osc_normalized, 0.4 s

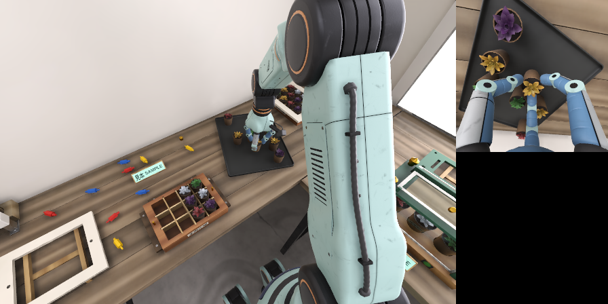R 435 -195 59, 0 1 -100, 32 95 1, 32, tips 0 -25 146, 21 12 146, -20 11 146. Base. Camera 40 170 657, 53 -33 -78, -52 -85 0

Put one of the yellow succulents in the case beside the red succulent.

[-0.070, 0.180, 0.384, 0.002, 0.003, -0.047, 0.76, 0.000, 0.000, 0.000, 0.000, 0.000, 0.000, 0.000, 0.000, 0.000, 0.000, 0.000, 0.000]
